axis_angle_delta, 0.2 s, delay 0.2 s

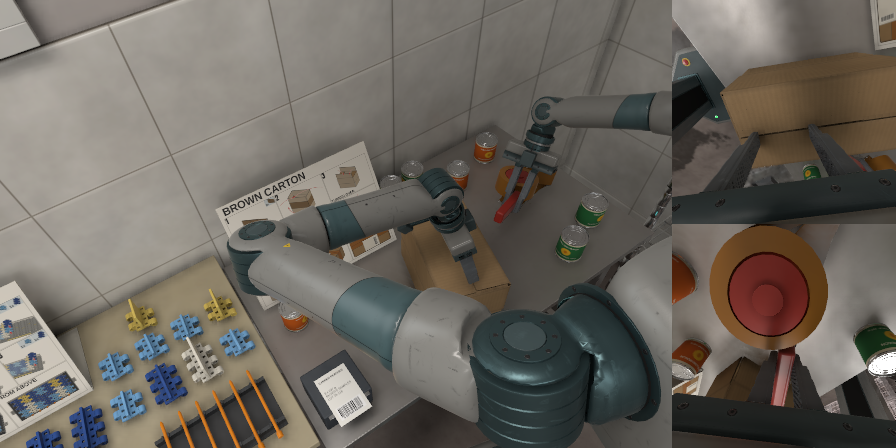R 655 -189 93, -27 40 -88, -82 -57 -1, 22. L 473 53 194, -2 -29 -96, 100 -7 0, 80. Base. Camera -62 427 1077, 64 -12 -76, -30 -95 -10

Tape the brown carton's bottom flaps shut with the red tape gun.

right position: 3.7 9.1 10.8; rotation: 0.80 0.41 -0.44 31.4; gripper: 0.0
left position: 0.0 0.0 -0.3; rotation: -0.52 0.31 0.79 0.1
base: 0.0 0.0 0.0
